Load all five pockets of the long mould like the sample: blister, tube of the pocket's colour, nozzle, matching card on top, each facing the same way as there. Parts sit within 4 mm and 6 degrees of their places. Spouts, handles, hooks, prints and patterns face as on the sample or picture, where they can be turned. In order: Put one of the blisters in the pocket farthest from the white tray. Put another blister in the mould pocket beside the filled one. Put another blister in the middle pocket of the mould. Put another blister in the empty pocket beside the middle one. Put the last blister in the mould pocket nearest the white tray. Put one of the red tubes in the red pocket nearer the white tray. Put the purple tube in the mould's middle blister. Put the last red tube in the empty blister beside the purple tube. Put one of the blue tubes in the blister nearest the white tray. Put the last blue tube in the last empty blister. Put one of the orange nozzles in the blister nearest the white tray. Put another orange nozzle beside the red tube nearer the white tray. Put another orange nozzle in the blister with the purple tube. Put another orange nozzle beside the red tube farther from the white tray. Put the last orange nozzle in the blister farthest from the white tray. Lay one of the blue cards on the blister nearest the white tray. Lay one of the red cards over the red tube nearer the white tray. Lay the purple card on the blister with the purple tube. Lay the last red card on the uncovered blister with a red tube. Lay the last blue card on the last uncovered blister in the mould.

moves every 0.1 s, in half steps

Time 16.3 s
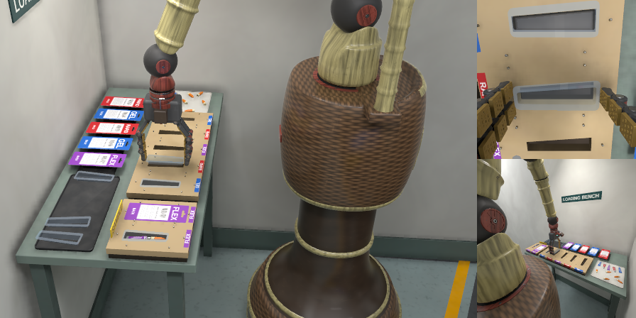C533 R455698565500600500400500504103e505538579

hold
R502498502
R502500504500498500500
R502502504
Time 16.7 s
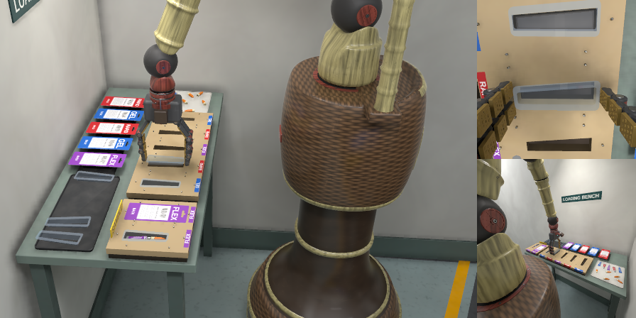C533 R455699565500600500400500503103e505538579

R502506502
R502508502
R502508502
R502506502
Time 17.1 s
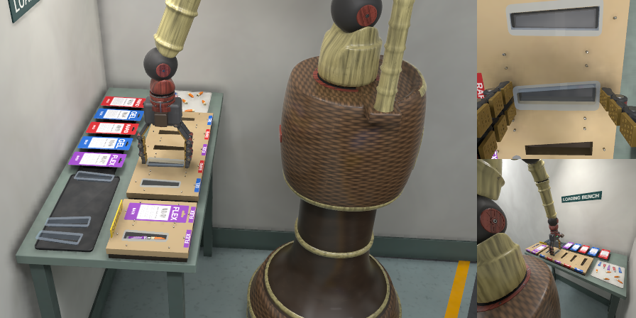C533 R455701565500600500400500503103e504540579

R502504500
R500500500500500500508
hold
R502496502
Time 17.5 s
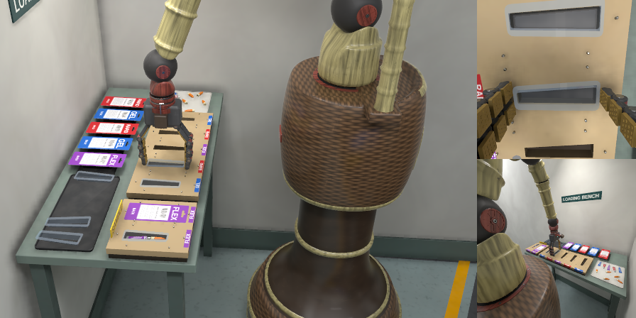C533 R455702565500600500400500503106e503540579

hold
hold
hold
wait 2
R496488500500500500521
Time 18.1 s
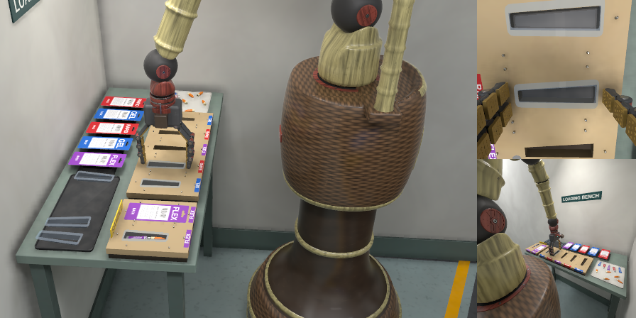C533 R455701565500600500400500503111e504540579

R488478500
R466460495500502500500
R444450488500504500500
R418456483500504500500
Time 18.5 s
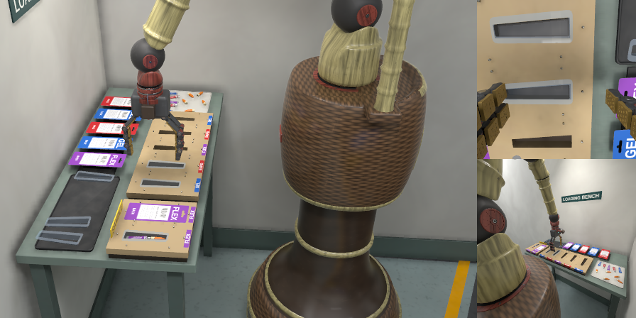C533 R446693563500600500400500505120e504538579

R401474479500504500500
R393488477500506500500
R393498479500506500500
R403512481498504502500
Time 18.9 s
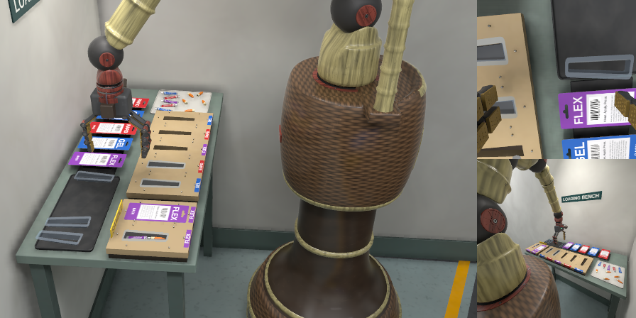C533 R422692558501600501400501509132e494546577

R416524483498504502500
R436536488
R454540491500502504500
R476532495500502504500
